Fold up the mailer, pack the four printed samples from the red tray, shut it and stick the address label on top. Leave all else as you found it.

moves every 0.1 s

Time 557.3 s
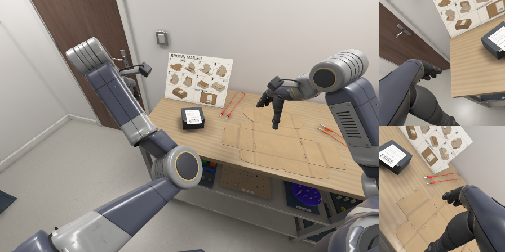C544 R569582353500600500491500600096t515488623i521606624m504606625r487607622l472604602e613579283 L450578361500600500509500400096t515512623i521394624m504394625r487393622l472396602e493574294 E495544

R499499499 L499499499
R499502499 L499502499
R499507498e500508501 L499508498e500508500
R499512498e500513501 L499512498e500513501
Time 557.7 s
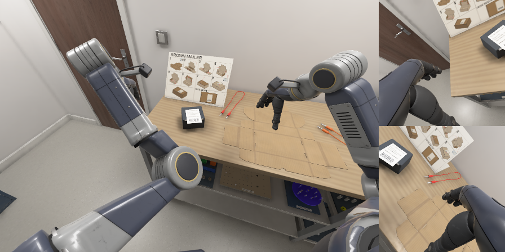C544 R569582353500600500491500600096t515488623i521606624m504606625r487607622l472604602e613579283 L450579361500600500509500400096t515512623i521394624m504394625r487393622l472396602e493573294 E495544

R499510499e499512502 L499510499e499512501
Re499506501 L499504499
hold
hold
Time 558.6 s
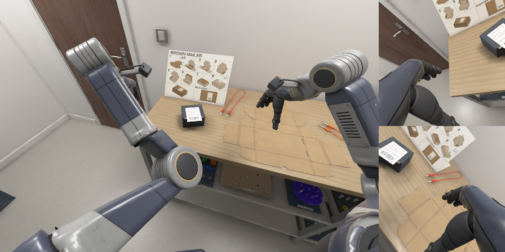C544 R569582353500600500491500600096t515488623i521606624m504606625r487607622l472604602e613580283 L449578361500600500509500400096t515512623i521394624m504394625r487393622l472396602e493574294 E495544

L488488505505498501500e492502506
L483483507507497502500e485504510
L478478509509496502500e482504512
L474473510511495503500e477503514
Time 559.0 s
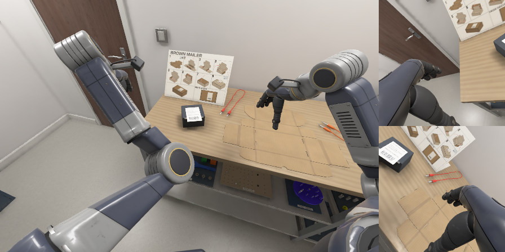C544 R569582353500600500491500600096t515488623i521606624m504606625r487607622l472604602e613580283 L443571365497599510513511401096t515512623i521394624m504394625r487393622l472396602e487574298 E495544

L471468510513495504500e472505515
L468463509514495505500e469504515
L466460508515495506500e465503515
L465459506515496507500e461504514
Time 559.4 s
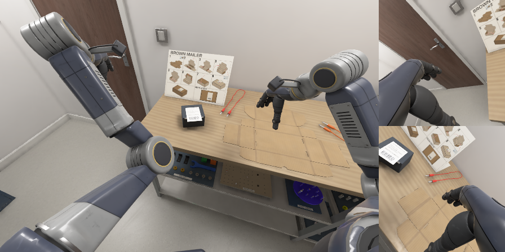C544 R569582353500600500491500600096t515488623i521606624m504606625r487607622l472604602e613580283 L429555371488595530519532407096t515512623i521394624m504394625r487393622l472396602e474576304 E495544

L466458504515497508500e454505513
L467459503515497509500e451506510
L470462502514498510500e449506506
L473465500512499511500e446506502
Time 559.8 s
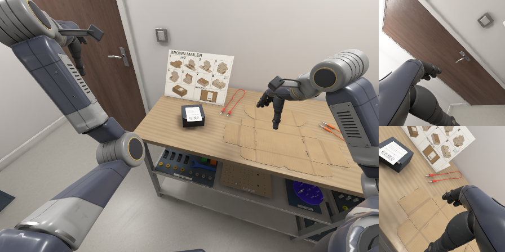C544 R569581353500600500491500600096t515488623i521606624m504606625r487607622l472604602e613580283 L415537373473583548517553417096t515512623i521394624m504394625r487393622l472396602e453578309 E495544

L476471499510500511500e445505498
L479479500507501511500e444505493
L481487501505502510500e444505488
L483496502503503509500e443505482
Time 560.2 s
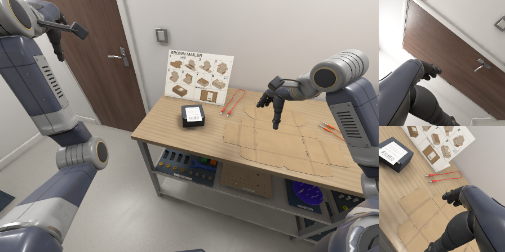C544 R569582353500600500491500600096t515488623i521606624m504606625r487607622l472604602e613580283 L405526374460572557506564423096t515512623i521394624m504394625r487393622l472396602e428580306 E495544

L486504502501504507500e445506477
L488511502499505504500e449503474
L489518502498506502500e453502471
L490525502497507499500e456502467
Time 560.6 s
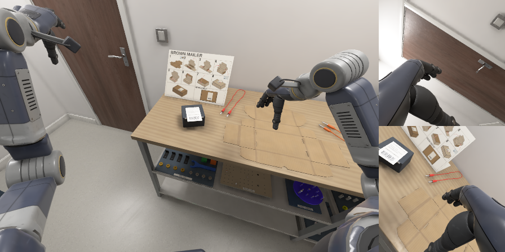C544 R569582353500600500491500600096t515488623i521606624m504606625r487607622l472604602e614580283 L399531376458569559495563422096t515512623i521394624m504394625r487393622l472396602e405581295 E495544

L490531500495507496500e460501465
L490535497494506493500e465499465
L489538495494505491500e470500465
L488539492493504490500e475500466
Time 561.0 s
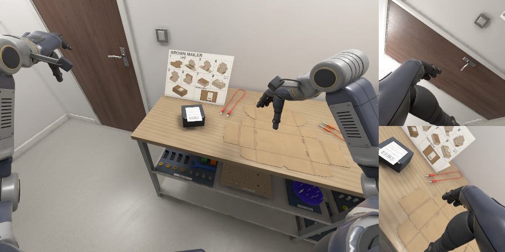C544 R569581353500600500491500600096t515488623i521606624m504606625r487607622l472604602e614580283 L396545376468576556493557418096t515512623i521394624m504394625r487393622l472396602e390581279 E495544

L488538490493503489500e479499467
L489535488494501488500e482498469
L489532487494500488500e486499472
L490528488494500490500e490500477
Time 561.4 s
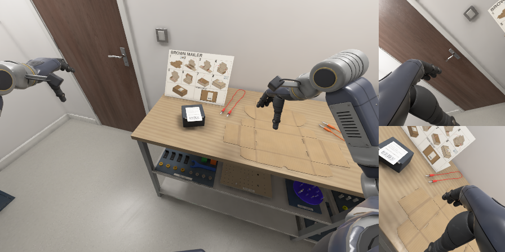C544 R569581353500600500491500600096t515488623i521606624m504606625r487607622l472604602e614580283 L391562372483586549500550413096t515512623i521394624m504394625r487393622l472396602e382581265 E495544

L492524489495500491500e492498481
L494519490496499492500e494499484
L495512492498499494500e496499489
L498507495e498499494
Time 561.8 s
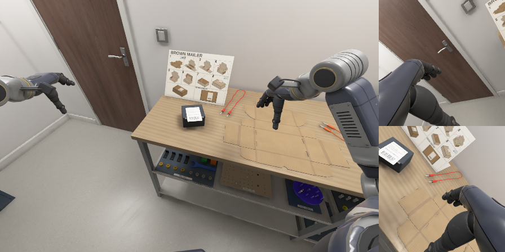C544 R569581353500600500491500600096t515488623i521606624m504606625r487607622l472604602e614580283 L388573367496590543507543410096t515512623i521394624m504394625r487393622l472396602e379581257 E495544

L499503497499500499500
hold
hold
hold
hold
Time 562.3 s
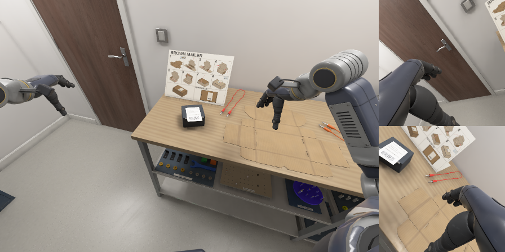C544 R569582353500600500491500600096t515488623i521606624m504606625r487607622l472604602e614580283 L388574367496591542508542410096t515512623i521394624m504394625r487393622l472396602e378580256 E495544

hold
L501498498
hold
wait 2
B500496497
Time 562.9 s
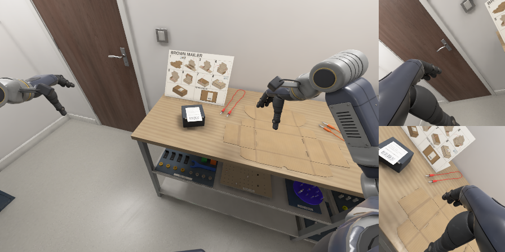C544 R569582353500600500491500600096t515488623i521606624m504606625r487607622l472604602e614580283 L388574366496591542508542410096t515512623i521394624m504394625r487393622l472396602e378580256 E495544

B500487491
B500475483
B500464475
B500454469
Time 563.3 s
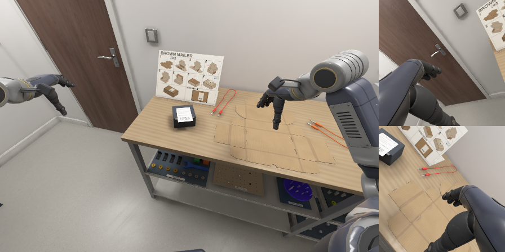C544 R571581353501600500491500600096t515488623i521606624m504606625r487607622l472604602e616580283 L389574366497591542508542410096t515512623i521394624m504394625r487393622l472396602e381580257 E495544

B500446464
B500441460
B499438457
B499437456
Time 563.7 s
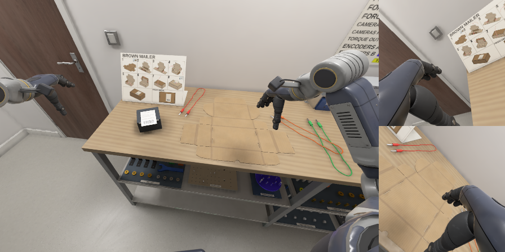C544 R570582353500600500491500600096t515488623i521606624m504606625r487607622l472604602e614580282 L388574366496591542508542410096t515512623i521394624m504394625r487393622l472396602e379580256 E495544

B499439458
B499443461
B499448464
B500456470
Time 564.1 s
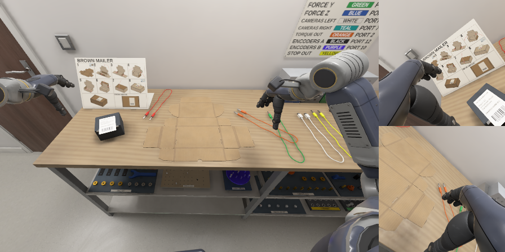C544 R569582353500600500491500600096t515488623i521606624m504606625r487607622l472604602e613580282 L388573366496591542508542410096t515512623i521394624m504394625r487393622l472396602e377580256 E495544

L497500498 B501467477
B501478484
B500489492
hold
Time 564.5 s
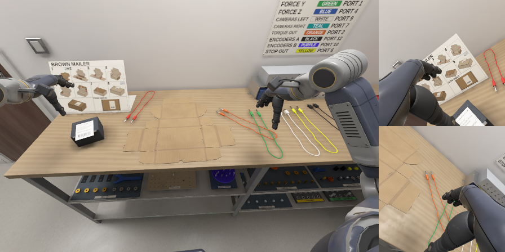C544 R569582353499600500491500600096t515488623i521606624m504606625r487607622l472604602e612580283 L387573366496591542508542410096t515512623i521394624m504394625r487393622l472396602e377580256 E495544

hold
hold
hold
hold
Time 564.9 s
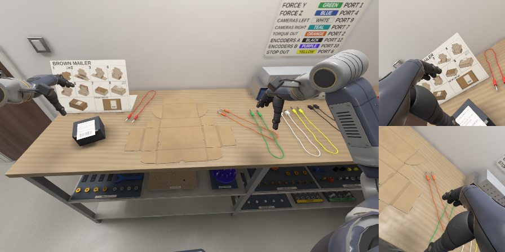C544 R570581353500600500491500600096t515488623i521606624m504606625r487607622l472604602e615580283 L388574366497591542508542410096t515512623i521394624m504394625r487393622l472396602e379580257 E495544

hold
hold
hold
R490514514499500499500t500501501i500499501m500498500r500498500l500499501 L515517506495500500500
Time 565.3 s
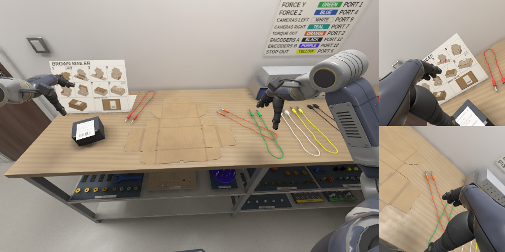C544 R569582353500600500491500600096t515488623i521606624m504606625r487607622l472604602e614580283 L388573366496591542508542410096t515512623i521394624m504394625r487393622l472396602e378580256 E495544

R480530530497500499500t500510501i500490501m500490500r500490500l500493504 L531534513489500500500
R477537537496501499500t500512501i500487501m500488500r500488500l500492504 L537541518487500500500
R477536538497501499500t500515501i500487500m500488500r500488500l501492504 L536540518487500500500e511498528
R477535535498500499500t500513500i500488500m500488500r500488500l501491504 L536539515487500500500e513497529
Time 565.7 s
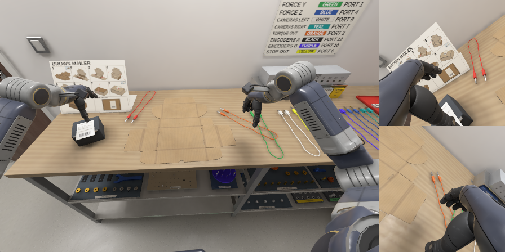C544 R561594365501600495492505600081t515498624i521594625m504596625r488596622l472597606e606583292 L401588372497596527508527404096t515512623i521394624m504394625r487393622l472396602e382580267 E495544

R477534534498500499500t500513500i500488500m500488500r500488500l500492503 L536538513487500500500e516498530
R477534534498501499500t500505500i500495500m500489500r500490500l500490502 L536539514488500499500e520500532
R477535535498501499500t500505500i500496500m500495500r500495500l500494500 L536539516488500500500e524501533
R477535536498501499500t500503500m500500499r500498500l500495500 L536540516488500500500e527500534
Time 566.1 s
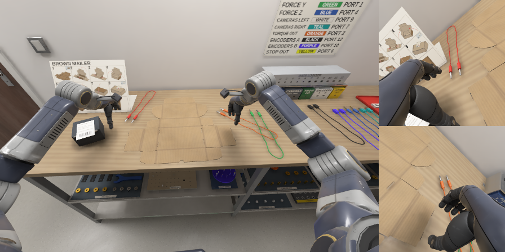C544 R550612383503599489492511599056t515511624i521582625m504581625r488582622l473584609e595584302 L418608379497600505508506400096t515512623i521394624m504394625r487393622l472396602e391580281 E495544

R477535536498501499500t501514499i500492500m500499500r500499500 L536540515487500500500
R477534535498500499500t500502500i500498500l500499500 L536539515487500500500
R478531532498500499500t500498500i500501500 L534536514489500499500
R487519519i500503500 L521522508494500500500
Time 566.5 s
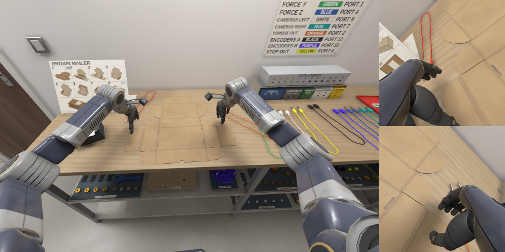C544 R540627398504599484493516598048t515517624i521579625m504581625r488581622l472583609e578583311 L434626385498599486508486401096t515512623i521394624m504394625r487393622l472396602e405580294 E495544

R495506506
L500498497
hold
hold
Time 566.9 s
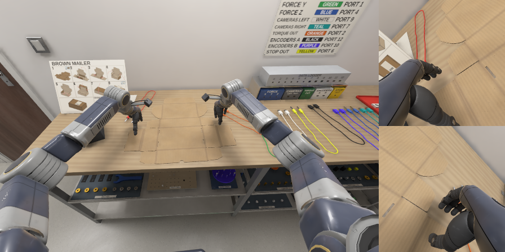C544 R539628400504599485493515599051t515514624i521580625m504580625r488581622l472583609e576583313 L436627386497599484508485401096t515512623i521394624m504394625r487393622l472396602e407581296 E495544

hold
L500500501
L500500501
hold
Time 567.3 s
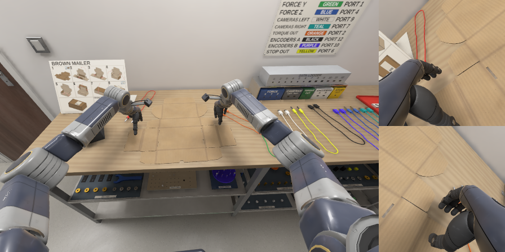C544 R539629400504599485493515599051t515514624i521580625m504580625r488581622l472583609e576583312 L435628386498599484508485402096t515512623i521394624m504394625r487393622l472396602e408581296 E495544

hold
hold
hold
R501511499 L501511497
R502523499e497506499 L502523496499500499500
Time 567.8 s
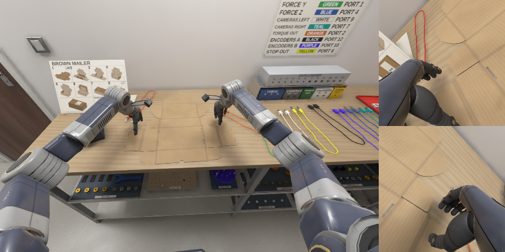C544 R539630400504599485493515599051t515514624i521580625m504580625r488581622l472583609e576584312 L436630386498599485508485401096t515512623i521394624m504394625r487393622l472396602e408582296 E495544

R502526498 L501526496
R502521498 L501522497500500500500
R501513498 L501512498
hold
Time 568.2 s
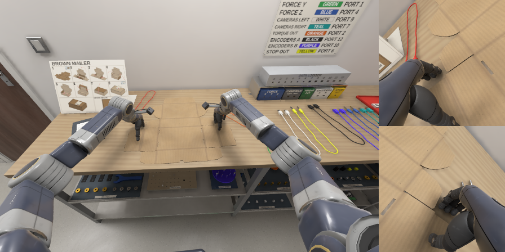C544 R540639400504599485493515599051t515514624i521579625m504580625r488581622l472583609e575587311 L436638386498599484508485402096t515512623i521394624m504394625r487393622l472396602e409586295 E495544

hold
R500503498 L500502499
hold
R500503497 L500502497
R500503491i501501500 L501502491e495500496
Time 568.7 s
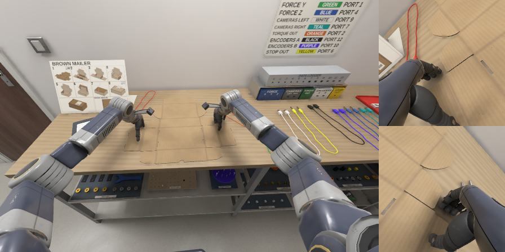C544 R540639400504599486493514599051t515514624i521580625m504580625r488581622l472583609e576587311 L436638386498599485508485401096t515512623i521394624m504394625r487393622l472396602e409586295 E495544

R501503483 L501502484
R501503474 L501502476
R502503469 L501502470m501504502
R503503466498500499500i500497501 L503502467
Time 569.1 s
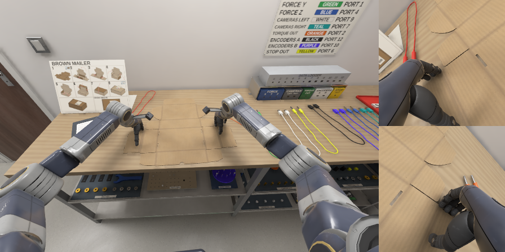C544 R540639391504599487493514599053t515514624i522583625m504581625r488581622l472583609e582592306 L436638377498599486508486401096t515512623i521393624m504391625r487393622l472396602e403589288 E495544

R505503465i500497501e518510483 L505502465m501505502e487508482
R507503465i500496500e519510482 L507502465m500506501e488507483
R509504467e516511481 L508503468e491508485
R506504478i499496500 L506502479i500501500m500506501
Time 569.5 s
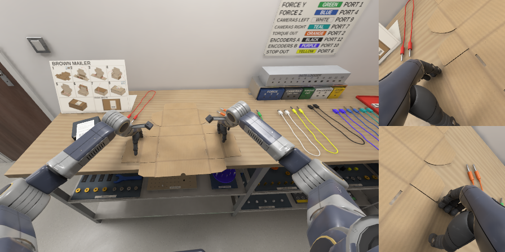C544 R542639379505599487493513599052t515514624i522582626m504580625r488581622l472583609e591597297 L439638365498599486508486401096t515512623i521394624m504391625r487393622l472396602e397593280 E495544

Ri499496500 L502502491m500506501
R501503497
Lm500505501
B499500500
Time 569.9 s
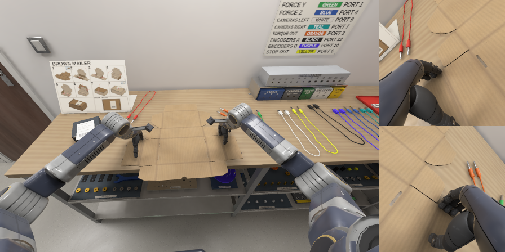C544 R543639376504599486493514599052t515514624i521581625m504580625r488581622l472583609e592597296 L440638362498599485508486401096t515512623i521395624m504394625r487393622l472396602e397593279 E495544

Li500501501 B491502500
B477505500
Li500501500 B467506500
Ri500495500 L499502490498500500500 B467506500
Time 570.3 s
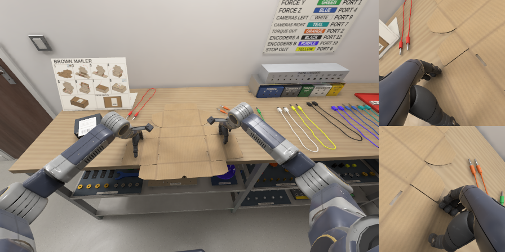C545 R543639375504599486493514599052t515514624i520581625m504581625r488581622l472583609e592597294 L440638361498599486507486401096t515512623i521395624m504393625r487393622l472396602e396593277 E495544

Ri500495500 Lm499506501 B478504500
Ri500498500 Li500499500
Ri501500500 Lm499500500
Ri501503500
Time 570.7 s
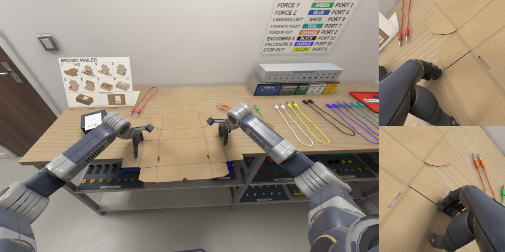C544 R543639376505599485493515599048t515514624i521574625m504579625r488581622l472583609e591597298 L440638362498599485508485401096t515512623i521394624m503402626r487393622l472396602e397593281 E495544

Ri501506500 Lm500493500
Ri500510501m500503501 Lm501489500
Ri500510501m500504501 L500502497m501487500
Ri500509501 Lm501488499
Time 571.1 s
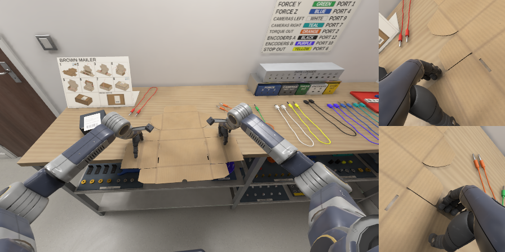C544 R543639376505599485493515599050t515514624i521577625m504580625r488581622l472583609e591597297 L440638362498599485508485401096t515512623i521394624m504400626r487393622l472396602e397593280 E495544

Lm501489499
Ri500508501 Lm500489498
Ri500508501
R500501497500500500500i500509500 L500501497500500500500
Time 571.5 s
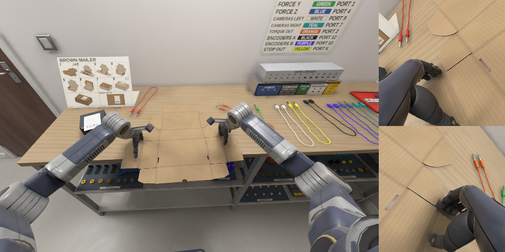C544 R543639376505599486493515599051t515514624i521578625m504581626r488581622l472583609e591597297 L440638362498599485508485401096t515512623i521394624m504391625r487393622l472396602e397593280 E495544

R501503490499500500500m499500500 L501502490499500500500
R501499489498501501500i500508500m500499500 L502497489m500498500
R501488495498502502500 L503486494m500503501
R501479503498505505500i500499501 L506479499500500500500m500505501
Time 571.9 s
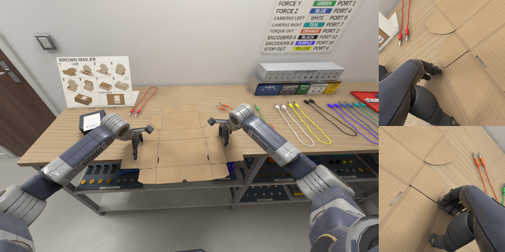C544 R543637373503599484494516599056t515514624i521588625m504581626r488581622l472583609e593598295 L440636359498599484508485401096t515512623i521394624m504387624r487393622l472396602e396593278 E495544

R501478507497508510500i500494500 L510482498501500500500m500506501
R502484508496510515500i500493500 L515490496502500500500
R503490508495512517500 L518496494502500499500
R503493508494514519500 L520500493502500499500m500501500e505501505
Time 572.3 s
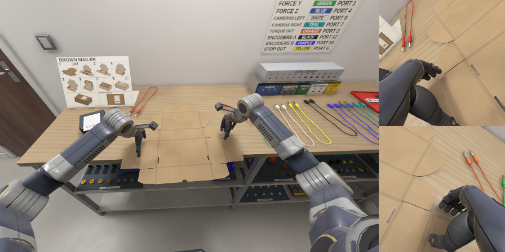C544 R543630377480596480505522597052t515514624i521581626m504581626r488581622l472583609e592597296 L446631358498599487508487401096t515512623i521394624m504393625r487393622l472396602e397593280 E495544

R502494509494514519500e498502500 L520501493502500500500
R502494509495514519500e498503499 L520500493502500500500
R502494508495515519500e497505497 L520500492502500500500
R502495507495515520500e497507497 L520501492503500500500
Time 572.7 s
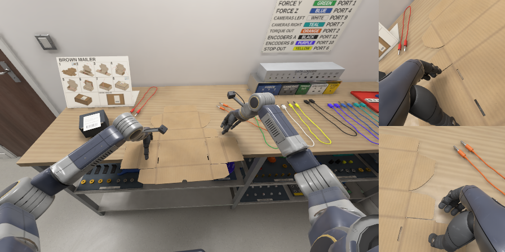C544 R543627380452585479516532593052t515514624i521581626m504581626r488581622l472583609e591599295 L454631355498599490508490401096t515512623i521394624m504393625r487393622l472396602e400593282 E495544

R502496507495514520500 L520501492
R502496507495514519500 L520500493502500499500
R501495507495515519500 L520500493503500499500
R501495507495515519500 L520501492
